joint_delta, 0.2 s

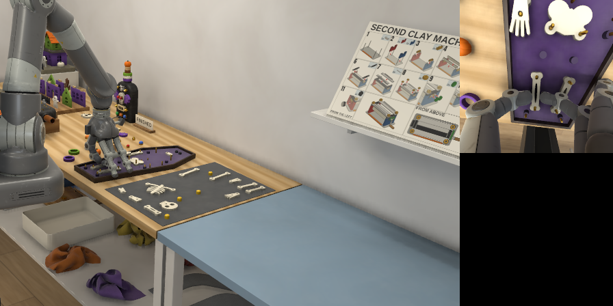R joints -66 14 -34 134 2 41 82, 371 205 22, 0 -1 -100, 32 -95 1, 12, tips 0 -19 158, 30 117 164, 0 16 160, -30 111 167. Torso joints 646. Base. Camera -275 -1666 786, 50 80 -34, 86 -51 7

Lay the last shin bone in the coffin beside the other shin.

R506500502500507501491503t500498500i500498501m500502500r500501500
